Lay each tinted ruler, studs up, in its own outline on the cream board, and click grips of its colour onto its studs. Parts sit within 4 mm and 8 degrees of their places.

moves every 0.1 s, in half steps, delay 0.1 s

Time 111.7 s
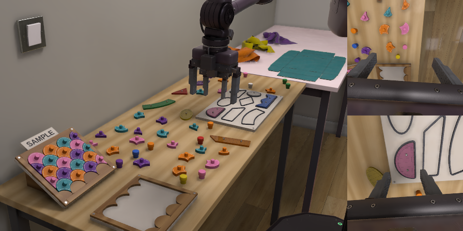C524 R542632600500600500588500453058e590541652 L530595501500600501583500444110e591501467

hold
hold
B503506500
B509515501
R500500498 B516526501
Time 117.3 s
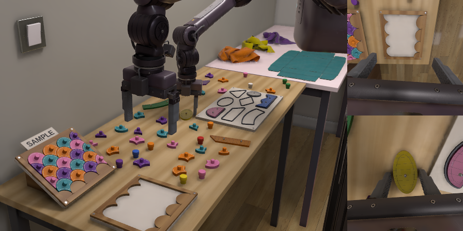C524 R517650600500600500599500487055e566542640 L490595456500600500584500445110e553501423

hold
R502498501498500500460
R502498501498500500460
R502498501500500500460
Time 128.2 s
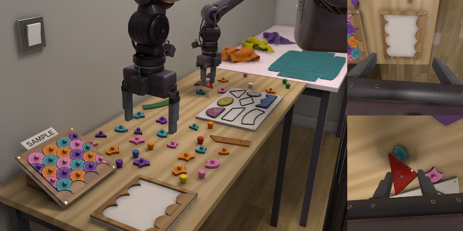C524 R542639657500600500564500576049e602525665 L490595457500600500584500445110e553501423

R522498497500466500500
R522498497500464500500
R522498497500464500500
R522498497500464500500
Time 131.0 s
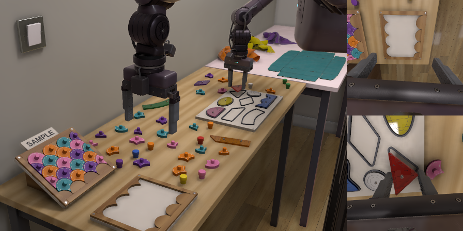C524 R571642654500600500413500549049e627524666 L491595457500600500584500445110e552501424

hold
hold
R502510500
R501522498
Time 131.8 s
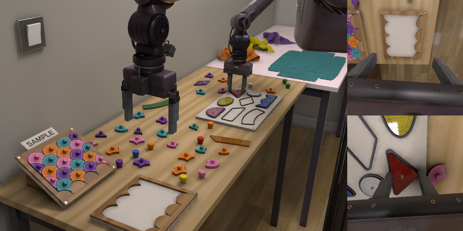C524 R571647654500600500413500549055e623525666 L490595457500600500584500445110e552500424

hold
R502500500
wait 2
R502484500
R497468503
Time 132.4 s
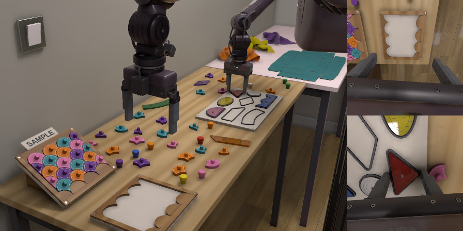C524 R572647654500600500413500549061e625524666 L490595457500600500584500445110e553501424

R479464523500498502500
R460470548500496500500
R446482566500496500500
R435492573500496500500
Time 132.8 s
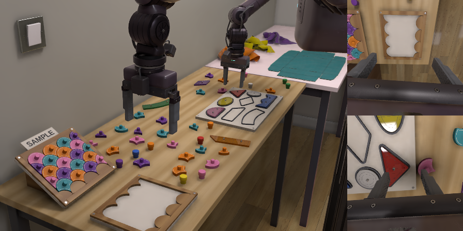C524 R563640663500600500412500547061e622524667 L491595457500600500584500445110e552501424

R433498575500494500500
R433498575
R437498572500496500500
R442500569500496500500
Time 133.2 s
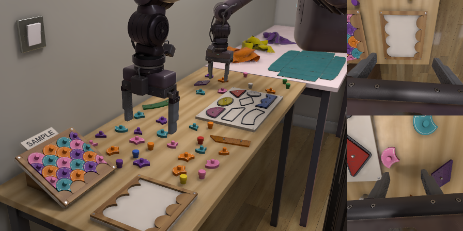C524 R550640678500600499410500544061e607525666 L490595457500600500584500445110e553501423

R450502559502496501500
R458504549502496501500
R473506533
R486506518
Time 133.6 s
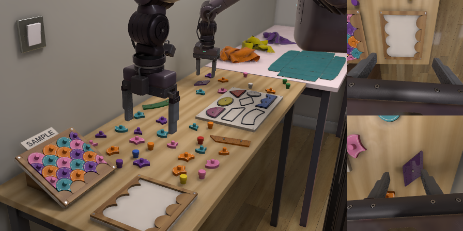C524 R539641691500600499409500541061e594529662 L490595457500600500584500445110e553501423

R496502507
hold
hold
hold
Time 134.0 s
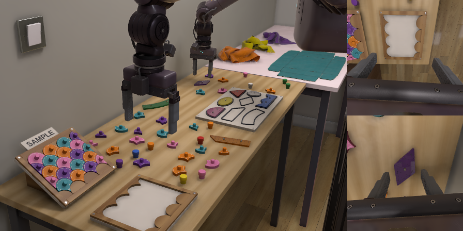C524 R538641692500600500409500541061e593529661 L491595457500600500584500445110e553501423

hold
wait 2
R503500497
hold
hold
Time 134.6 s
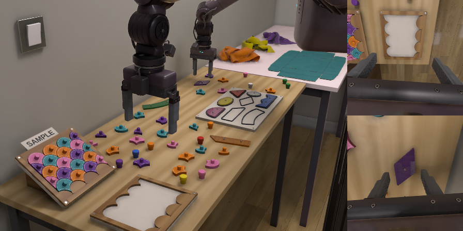C524 R538642692500600500409500541061e593529661 L490595457500600500584500445110e553501423

hold
R502512500
R502526500
R501530498
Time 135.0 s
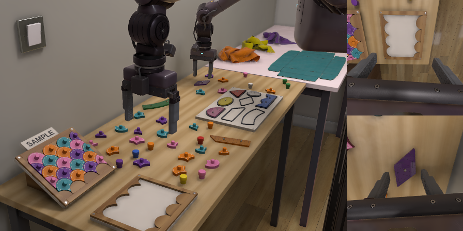C524 R538645692500600500409500541061e591531660 L491595457500600500584500445110e553501423

R501528498
R504520499
R502512500
hold
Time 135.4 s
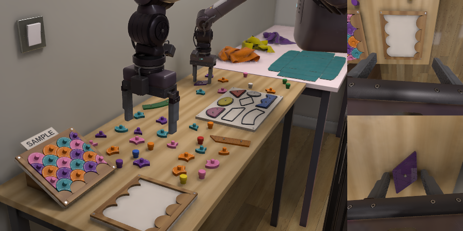C524 R538650692500600500409500541061e589534659 L490595457500600500584500445110e553501423

hold
R501498498500498500460
R501498498500498500460
R501498498500500500460
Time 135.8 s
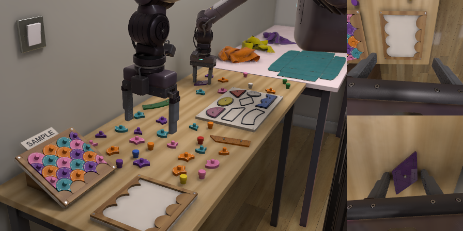C524 R538650692500600500409500541061e589535659 L490595457500600500584500445110e553501423

hold
hold
R504498499500500500460
R504498499500500500490
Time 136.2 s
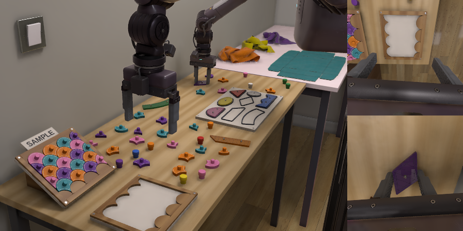C524 R538650692500600500409500541046e589535659 L490595457500600500584500445110e553501423

R502498500500500500490
R502498500500500500490
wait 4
R503480497
R505462495
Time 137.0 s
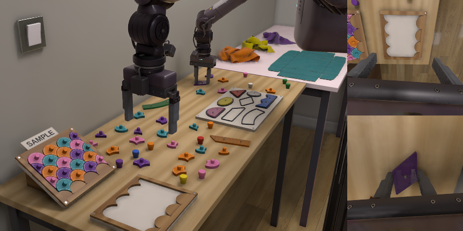C524 R538649692500600500409500541046e590534659 L490595457500600500584500445110e553501423

R517454476500496500500
R534454451500492500500
R547466429500488500500
R557482417500486500500
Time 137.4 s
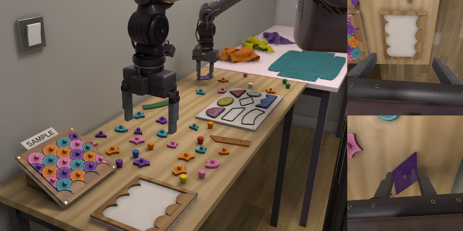C524 R543640685500600500407500537046e602526665 L490595457500600500584500445110e553501423

R559494410500484500500
R557498411498484500500
R557500411498484500500
R558500413500484498500
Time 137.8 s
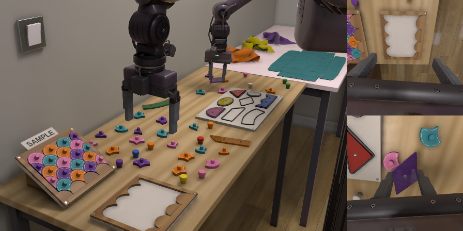C524 R557639663499600500403499524046e617524667 L491595457500600500584500445110e553501423

R560500412500484498500
R560500412500484500500
R558500413498486500500
R557502417498486500500
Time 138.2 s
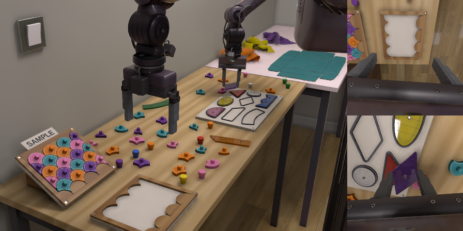C524 R568639646500600501401500513046e624524666 L490595457500600500584500445110e553501423

R547504429500488500500
R540506443500490500500
R525510459498492500500
R517510476
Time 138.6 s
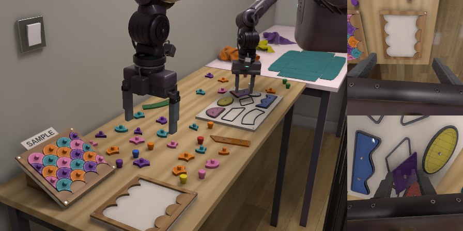C524 R577641632500600500400500505046e626525666 L490595457500600500584500445110e552500424

R508506490500498500500
hold
hold
hold
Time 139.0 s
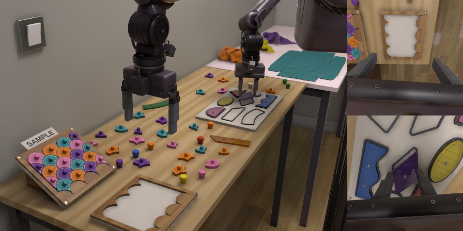C524 R579642630500600500400500503046e625525666 L490595457500600500584500445110e552501424

hold
R502500501
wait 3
R500512500
R500524500
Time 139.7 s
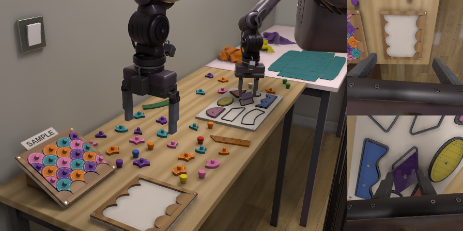C524 R579642630500600500400500503046e624526666 L490595457500600500584500445110e552501424

R502522500
R502514500500500500512
R502508500
R502502500
